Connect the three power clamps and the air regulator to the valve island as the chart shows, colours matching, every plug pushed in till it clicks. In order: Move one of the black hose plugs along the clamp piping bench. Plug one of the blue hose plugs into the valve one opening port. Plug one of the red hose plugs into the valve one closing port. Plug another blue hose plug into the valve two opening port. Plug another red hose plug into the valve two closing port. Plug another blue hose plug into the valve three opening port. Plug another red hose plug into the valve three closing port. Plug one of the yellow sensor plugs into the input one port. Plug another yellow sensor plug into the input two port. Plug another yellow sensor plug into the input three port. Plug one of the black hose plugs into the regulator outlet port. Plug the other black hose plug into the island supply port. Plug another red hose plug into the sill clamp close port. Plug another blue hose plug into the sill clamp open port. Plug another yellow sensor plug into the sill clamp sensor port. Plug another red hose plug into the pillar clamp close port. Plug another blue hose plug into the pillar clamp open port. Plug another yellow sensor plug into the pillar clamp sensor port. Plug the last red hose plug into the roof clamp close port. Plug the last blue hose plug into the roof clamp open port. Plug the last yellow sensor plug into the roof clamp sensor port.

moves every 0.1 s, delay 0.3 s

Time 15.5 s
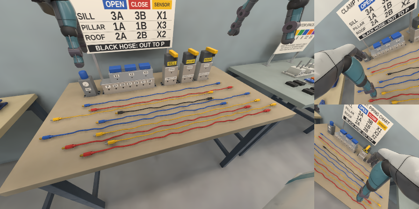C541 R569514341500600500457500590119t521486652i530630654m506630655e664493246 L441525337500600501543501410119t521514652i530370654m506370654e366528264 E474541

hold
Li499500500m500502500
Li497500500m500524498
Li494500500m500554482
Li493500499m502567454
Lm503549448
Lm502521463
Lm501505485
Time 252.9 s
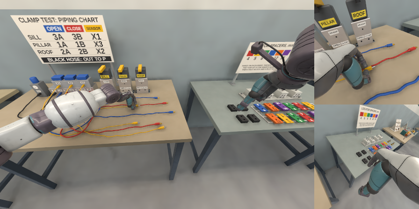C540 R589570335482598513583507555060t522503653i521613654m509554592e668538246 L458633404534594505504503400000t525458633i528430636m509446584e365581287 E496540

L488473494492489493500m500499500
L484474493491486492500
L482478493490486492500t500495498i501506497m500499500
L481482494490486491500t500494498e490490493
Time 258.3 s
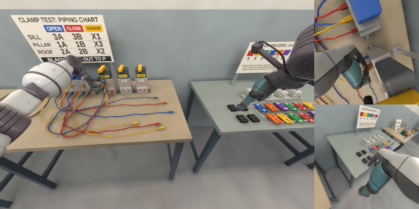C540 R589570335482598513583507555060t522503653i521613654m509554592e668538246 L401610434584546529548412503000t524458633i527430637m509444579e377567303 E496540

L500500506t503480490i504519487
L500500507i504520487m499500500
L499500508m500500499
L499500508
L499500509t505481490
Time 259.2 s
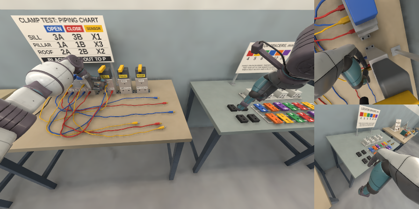C540 R589570335482598513583507555060t522503653i521613654m509554592e668538247 L401610436584546529548412503000t522456633i528430637m509444579e380566307 E496540

hold
Lt503490496i502511494
L499500505t501500500i500501500
L499500504t501501500i500499500
L500500500t501501500
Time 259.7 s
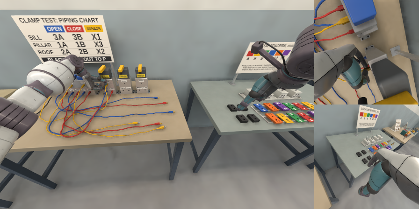C540 R589570335482598514583507555060t522503653i521613654m509554592e668538247 L401610437584546529548412503000t521456633i528430637m509444579e381566307 E496540

L500500491t500501500i500499500
L498498482t500502500i500498500
L494496469t500506500i499494499m500500501e464508470
L493492459501501500500t501509500i498491499m500501506e456507461
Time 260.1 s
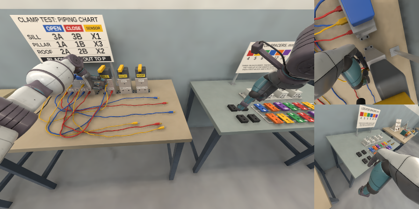C540 R589570335482598513583507555060t522503653i521613654m509554592e668537246 L401610437584546529548412503000t522457633i528429637m509444579e381565306 E496540

L496490452502505501500t502508500i498491499m500502509e455506455
L505487453504509503500t502504500m500502509
L522491465507512506500t502500500i500498499m500500507
L539497481508514508500m500499505
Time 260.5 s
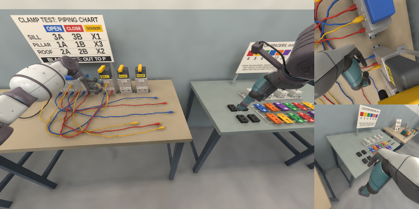C540 R589570335482598513583508556060t522503653i521613654m509554592e668538246 L399608424583547529549413502011t522464633i526422636m509445582e368569295 E496540

L547502492509516509500
L546504497509516509500e505502505
L542505499509515508500e506501507
L540504500510515508500m499500501
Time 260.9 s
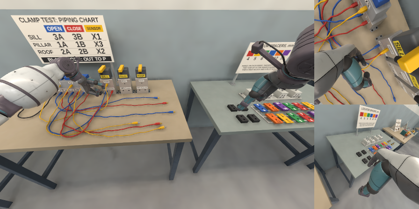C540 R589570335482598513583507555060t522503653i521613654m509554592e668538247 L410605411582553521556419484014t524466633i526418635m509446591e357570283 E496540

L539504500510515509500
L538503501510514509500m500500501
L538504501510514509500
L537505501510514509500e510501510
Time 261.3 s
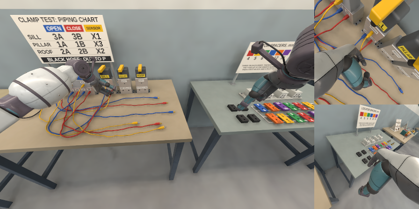C540 R589570335482598513583507555060t522503653i521613654m509554592e668537246 L427607410578561511560430461014t524466633i526418635m508446593e359571286 E496540

L537504501510514509500e511500511
L536504501509514509500e511500511
L537504500509515509500e512502511
L537504501510515509500e513502511
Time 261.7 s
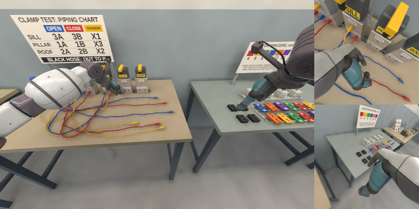C540 R589570335482598513583507555060t522503653i521613654m509554592e668538246 L442609410571570505558445440013t524466633i526418635m509446593e364573290 E496540

L537504501510514508500e513502511
L538506501510514508500e514503512
L538506501510514509500e516503513
L540505501510514509500e517502513
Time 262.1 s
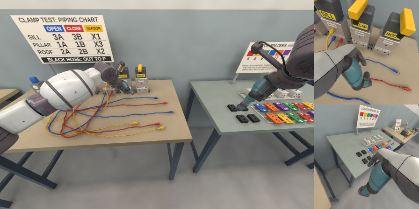C540 R589570335482598513583507555060t522503653i521613654m509554592e668538246 L457611411561579501549462422013t524466633i526418635m509446593e369573295 E496540

L541506501510514509500e519502514
L542509501510514509500e520503514
L544510501510514509500e522504514
L544512501510514509500e524504515
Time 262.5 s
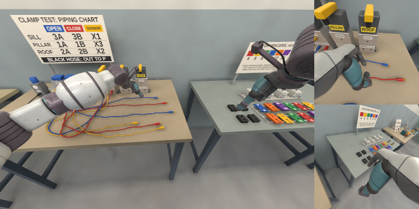C540 R589570335483598513583507555060t522503653i521613654m509554592e668537246 L473614411551586501536480409013t524466633i526418635m509446593e375574300 E496540

L544515501509514508500e525506514
L541515502508512507500e525507513
L533514502505508504500e522507510
L523512501503504502500e516506506
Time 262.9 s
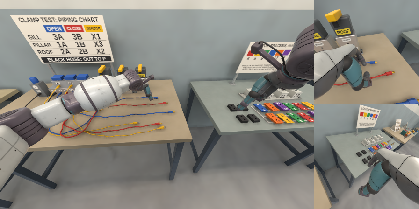C540 R589570335483598513583507555060t522503653i521613654m509554592e668537246 L490618412539592504518497402013t524466633i526418635m509446593e385575306 E496540

L511507500
L504503499
hold
hold
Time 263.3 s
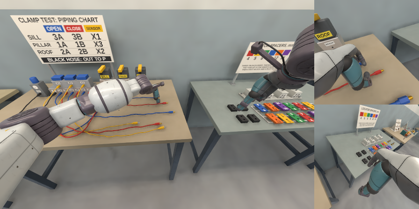C540 R589570335482598513583507555060t522503653i521613654m509554592e668538246 L502624412534594506507504400013t524466633i526418635m509446593e394578311 E496540

hold
L508503499500499500500
L516506498500497500500
L520513497500496500500
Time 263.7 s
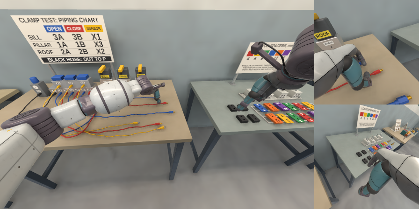C540 R589571335482598513583507555060t522503653i521613654m509554592e668538246 L503625413534594506507504400013t524466633i526418635m509446593e395578311 E496540

L517517498500497501500
L510519498500498501500e510508502
L504514499e505505501
L501508500e501503500
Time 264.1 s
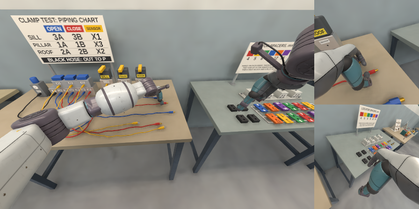C540 R589571335482598513583507555060t522503653i521613654m509554592e668538246 L509628412534594507511504401013t524466633i526418635m509446593e399581312 E496540

hold
L500500500
hold
hold
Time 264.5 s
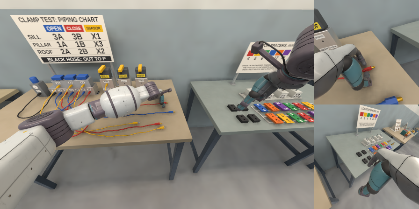C540 R589570335482598513583507555060t522503653i521613654m509554592e668537246 L511633411533594508512504401013t524466633i526418635m509446593e402583312 E496540

L500502500
L500503500
hold
hold
Lt500498500i500502500
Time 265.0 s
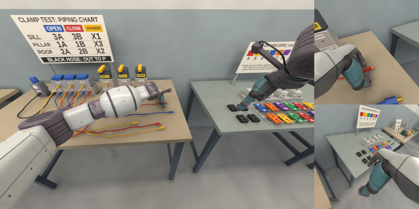C540 R589570335482598513583507555060t522503653i521613654m509554592e668537246 L510633411533594508512504401013t524466633i526418635m509446593e401583312 E496540

Lt500495500i501505500
hold
Li501505500
Li500505500
Lt500499500i500505500
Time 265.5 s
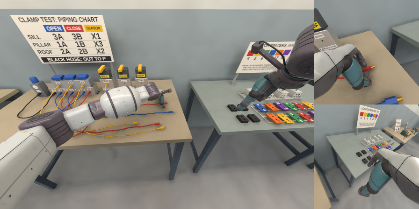C540 R589570335482598513583507555060t522503653i521613654m509554592e668537246 L510633411533594508512504401009t524463633i526421635m509446593e401583312 E496540

Lt499498500i500505500
Lt500496500i501505500
Lt500501500i500501500
Lt500498498i500502498m500500498
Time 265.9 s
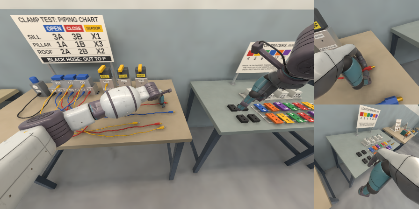C540 R589570335482598513583507555060t522503653i521613654m509554592e668537246 L510633411533594508512504401004t525460633i527427636m509446593e401583312 E496540

L500499500t500497498i500503498m500500496
L498492500500499500500t501495498i501504498
L495483500499498499500m500500496
L487476500498492499500m500500496
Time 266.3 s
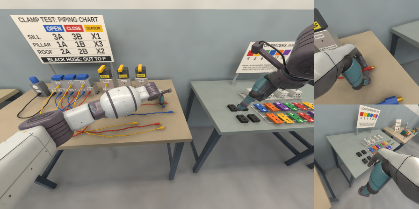C540 R589570335482598513583507555060t522503653i521613654m509554592e668537246 L510633411533594508512504401002t524460633i527429635m509445592e401583312 E496540

L479474500497487498500t500496499i500504499m500500496e491489499
L473478499496483498500m500500496e489490498
L469484499496482498500i501504498m500500496e488493497
L469491498495482498500t500495498i501505497m500500496e489497496
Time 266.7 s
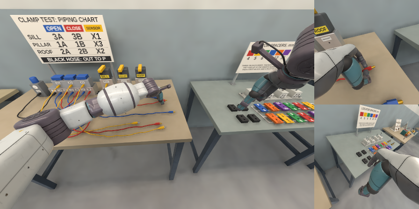C540 R589570335482598513583507555060t522503653i521613654m509554592e668537246 L507626411534594509520502402000t525458633i527430635m509445587e400581312 E496540

L469492499495482497500i501506497m500500496e491498496
L470495499495481498500t500494498m500499497e493498496
L471496499496481498500t500493497i501507496m500499498e494499497
L473497498496482498500
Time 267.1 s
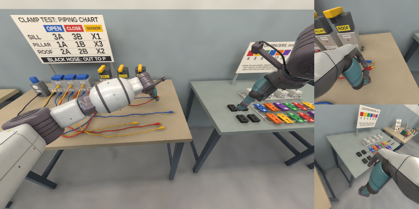C540 R589570335482598513583507555060t522503653i521613654m509554592e668538246 L495620411535593512544495410000t525458633i527430636m509445582e395579311 E496540

L472499498495482498500t501492497i502508496m500500499
L472498499495481498500
L472499499495481498500
L473500499495482498500e497498499
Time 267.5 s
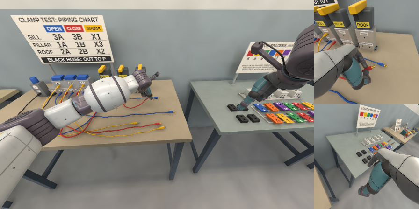C540 R589570335482598513583507555060t522503653i521613654m509554592e668538246 L483618410536592516565488425000t525458633i527430636m509444579e392579309 E496540

L473500499495482498500
L472500499496482498500
L472501499495482498500
L471501499495482498500
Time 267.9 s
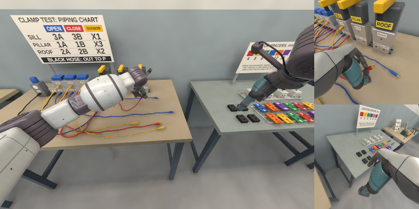C540 R589570335482598513583507555060t522503653i521613654m509554592e668538246 L471618410535592519582480446000t525457633i528430636m509444579e390579308 E496540

L471502500495481498500t500493498e499499500
L469505501496481498500t500493497e498499500
L469506503496482498500
L469511508495482498500
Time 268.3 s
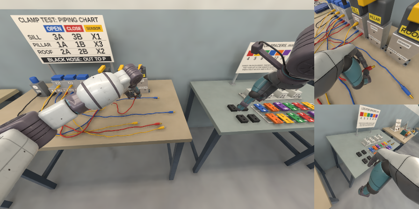C540 R589570335482598513583507555060t522503653i521613654m509554592e668538246 L459618410533592523592474471000t525457633i528430636m509445579e389580307 E496540

L471514515495483498500i501509495
L478516524497487499500
L487514530499493500500
L494509527500497500500e518493512
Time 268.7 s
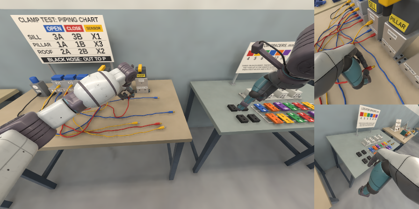C540 R589570335482598513583507555060t522503653i521613654m509554592e668537246 L446621412530592525595469498000t525457633i528430636m509445579e389581307 E496540

L498504521
L500499511501500501500
L501499504
Li501507496
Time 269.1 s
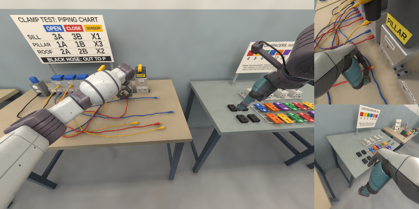C540 R589570335483598513583507555060t522503653i521613654m509554592e668538246 L441627422529592525594468508000t525458633i527430636m509445579e396580310 E496540

L500500500t500496498i501505497
Lt500497499
Lm500500501
hold
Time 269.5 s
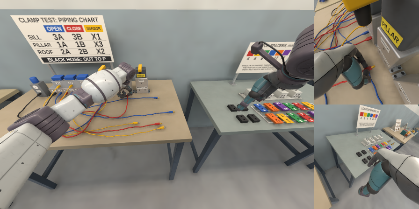C540 R589570335482598513583507555060t522503653i521613654m509554592e668538246 L441627425528592526595469508000t525458633i527430636m509445579e398579312 E496540

Lm500500502
hold
hold
L499498506499501500500
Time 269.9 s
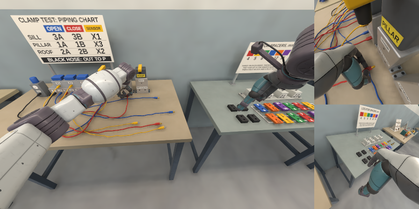C540 R589570335482598513583507555060t522503653i521613654m509554592e668538246 L441627425528592526595469507000t525458633i527430636m509445580e398579312 E496540

L499497512498501500500
L499497519
L499499521
L498499518
L499500512t501495498m500500499
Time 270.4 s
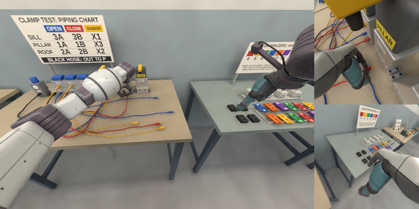C540 R589570335483598513583507555060t522503653i521613654m509554592e668538246 L441626428529593524595469507000t525458633i527430636m509444581e400578314 E496540

L499500509t501494498i501506497
L500499508t500496499i500504498
L500499506
hold
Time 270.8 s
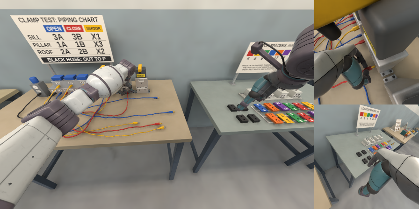C540 R589570335482598513583507555060t522503653i521613654m509554592e668538246 L440626434529593523595469507000t525458633i527430636m509444580e407575317 E496540

L499500502t501496498i501505497
Lt501495498i501506497
Lt502494497i501507496m500500499
Lt502493497
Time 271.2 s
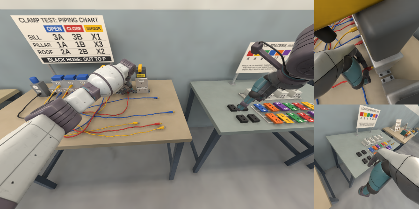C540 R589570335482598513583507555060t522503653i521613654m509554592e668538246 L440626436529593524595469507000t524458634i527430636m509445580e409574318 E496540

Lt502491496i502510494
L499500504t503485493i503515491m500500501
L499500506t503481490i504519488
L499500507t503481490m500499500
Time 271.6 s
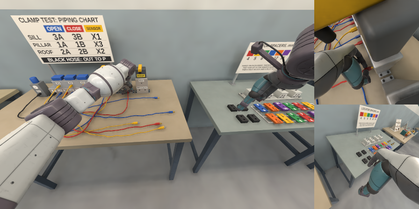C540 R589570335482598513583507555060t522503653i521613654m509554592e668538246 L440626436529593524595469507000t524458633i527430636m509445579e409574318 E496540

L500499508t504480490i502520487m500500499
L499500508
L499500508
L499500507
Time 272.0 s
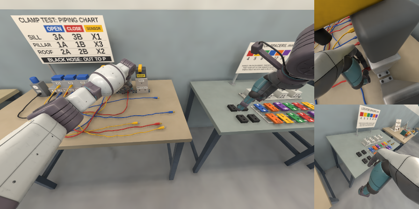C540 R589570335482598513583507555060t522503653i521613654m509554592e668538247 L440626438529593524595469507000t523457633i528430636m509444579e411574319 E496540

L499500506
L499500506
hold
hold
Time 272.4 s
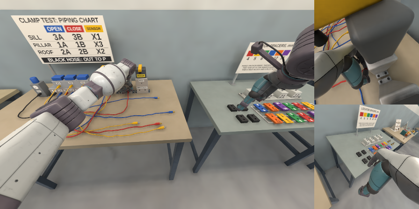C540 R589570335482598513583507555060t522503653i521613654m509554592e668538247 L440626439529593524595469507000t522457633i528430637m509444579e413573320 E496540

L499500505t503490495i502510494
L499500504t501500500i500501500
L499500503i500499500
L499500500t501501500
L500500491t500501500i500499500e488501496
L501499481t500502500i500498500
L500497468t500505500i499494500m500500501
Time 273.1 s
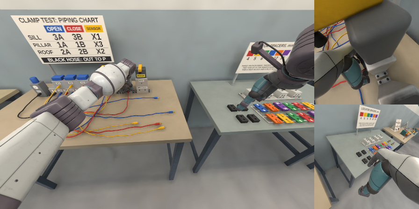C540 R589570335482598513583507555060t522503653i521613654m509554592e668538246 L440626440529593524595469507000t522458634i528430637m509444579e413573320 E496540

L501494457t501508500i499490499m500501506
L500491448t501508500i498491499m500502509e457513476
L501489445499502500500t502504500m500502509e458510475
L500487445500506500500t501500500m500500507e459507474
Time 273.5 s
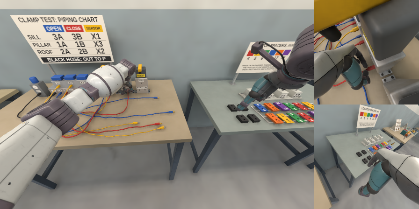C540 R589570335482598513583508555060t522503653i521613654m509554592e668538246 L440625433528593525595469507004t522460633i528427637m509444579e405575316 E496540

L502486447500510500500m500499505e461505473
L504485452501514501500e464501475
L508487458502518501500e468499477
L513488464503520501500m500500501e474497480
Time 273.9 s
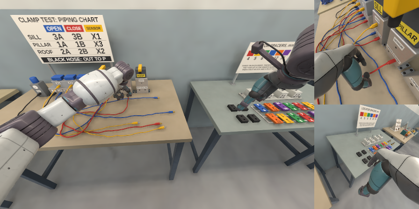C540 R589570335482598513583508556060t522503653i521613654m509554592e668538246 L440621411528593525595470504013t524466633i526418636m509447589e387580306 E496540

L516488469503520501500e479496483
L519489473503520501500
L522490477503520501500
L526490483503520501500
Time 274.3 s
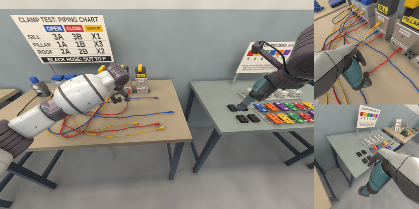C540 R589570335482598513583507556060t522503653i521613654m509554592e668538246 L443615394531592523594473481013t524465633i526418636m509446592e373580296 E496540

L528491491503520501500
L529493501504519501500e502495505
L528496510504519501500
L524498518504519501500
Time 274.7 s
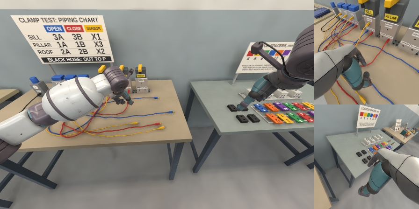C540 R589570335482598513583507555060t522503653i521613654m509554592e668538246 L452611384535592518586477454013t524465633i526418636m509446593e369579292 E496540

L521499523505520501500
L519501526505520501500
L517503527505519501500e508498507
L515504529505519501500e507497507
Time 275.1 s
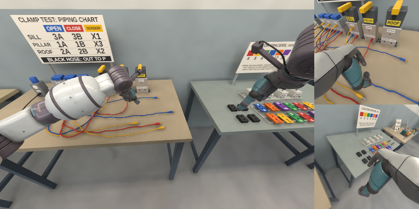C540 R589570335482598513583507555060t522503653i521613654m509554592e668537246 L464608387536592513570482431013t524465633i526418636m509446593e371577295 E496540

L515506530505519501500e508499507
L514508530505519500500e510501507
L513509531505519500500
L513510532505519501500
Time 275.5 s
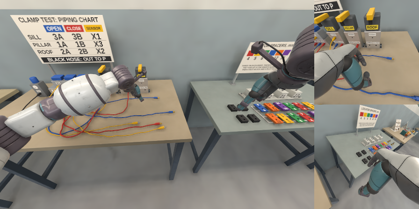C540 R589570335483598513583507555060t522503653i521613654m509554592e668537246 L471609397537593508548488413013t524465633i526418636m509446593e374576298 E496540

L513513533506519501500
L513514534506518500500
L513517535505518500500e521502514
L513518536505517501500
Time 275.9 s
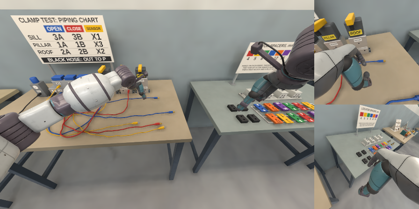C540 R589571335483598513583507555060t522503653i521613654m509554592e668538246 L477613410536593502522494403013t524465633i526418636m509446593e380577303 E496540

L511519534505515501500
L509516527504510500500
L506512519502505500500
L503506510
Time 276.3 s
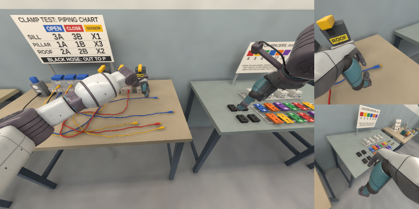C540 R589570335483598513583507555060t522503653i521613654m509554592e668537246 L483619423535594499495500400013t524465633i526418636m509446593e389577308 E496540

hold
L499500501
hold
hold
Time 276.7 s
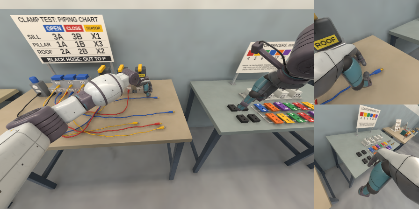C540 R589570335483598513583507555060t522503653i521613654m509554592e668537246 L486625431534594497485503401013t524465633i526418636m509446593e398578312 E496540

hold
L508503497500498500500
L516506494500496500500
L520513492500495500500
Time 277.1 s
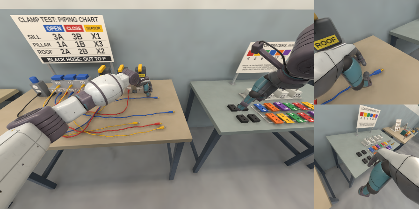C540 R589570335482598513583507555060t522503653i521613654m509554592e668537246 L486625432534594498485503401013t524465633i526418636m509446593e398579312 E496540

L518518493500494500500e506508499
L512519495500496500500e505508499
L506515498501498500500e503506499
L501509499
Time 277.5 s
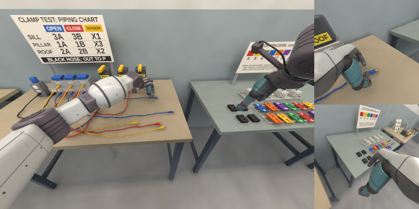C540 R589570335482598513583507555060t522503653i521613654m509554592e668537246 L492628430534594500491503400013t524465633i526418636m509446593e399581312 E496540

hold
hold
hold
L500502500
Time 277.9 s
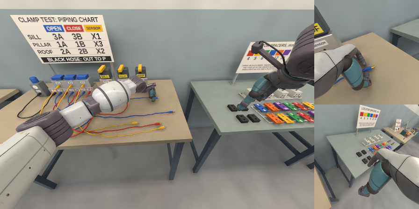C540 R589570335482598513583507555060t522503653i521613654m509554592e668537246 L494633429534594502494504400013t524465633i526418636m509446593e401583312 E496540

L500503500t501500500
hold
L500503501
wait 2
Lt499499500i500503499
Lt500496500i501506499
